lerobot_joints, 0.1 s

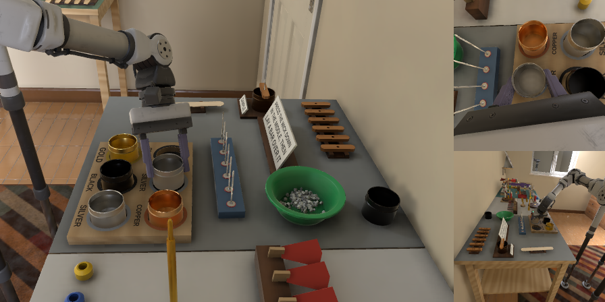R joints 84 101 -114 133 -127 86 -50, 584 -253 54, 15 -55 -82, -96 -27 0, 58. Torso joints 661. Base. Camera 647 -869 529, 6 82 -57, 100 -5 5
{"j1.pos": 83.9, "j2.pos": 100.9, "j3.pos": -114.3, "j4.pos": 133.1, "j5.pos": -127.4, "j6.pos": 86.3, "j7.pos": -49.7, "grip.pos": 53, "t1.pos": 661.1, "forward.pos": 0.0, "left.pos": 0.0, "turn_left.pos": 0.0}

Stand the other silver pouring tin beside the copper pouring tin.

{"j1.pos": 83.2, "j2.pos": 99.7, "j3.pos": -116.3, "j4.pos": 132.5, "j5.pos": -129.4, "j6.pos": 86.0, "j7.pos": -48.8, "grip.pos": 67, "t1.pos": 661.1, "forward.pos": 0.0, "left.pos": -0.1, "turn_left.pos": 0.0}
